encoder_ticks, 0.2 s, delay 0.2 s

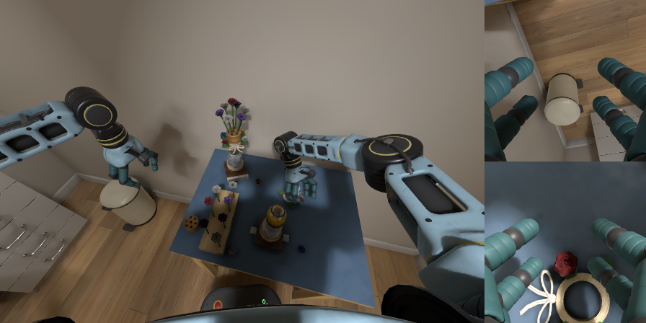R joints 77 22 -116 56 -77 99 96, 424 -258 48, -60 -31 -74, -46 89 0, 40, tips 19 -28 131, 19 28 131, -19 28 131, -19 -28 131. L joints 93 63 -94 109 91 -89 14, 453 268 221, 0 0 -100, -84 54 0, 50, tips 19 33 130, 19 -33 131, -19 -33 131, -19 33 131. Torso joints 755. Base. Camera 131 -5 649, 63 -5 -78, -7 -100 0
2928,2301,723,2691,1169,3176,3143,40,19,-28,131,19,28,131,-19,28,131,-19,-28,131,3108,2766,983,3293,3083,1039,2202,50,19,33,130,19,-33,131,-19,-33,131,-19,33,131,755,0,0,2048

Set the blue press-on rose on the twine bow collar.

2988,2429,734,2934,1185,3157,3297,39,19,-27,132,19,27,132,-19,27,131,-19,-27,132,3108,2767,983,3294,3083,1039,2202,50,19,34,131,19,-33,131,-19,-33,131,-19,33,131,755,0,0,2048
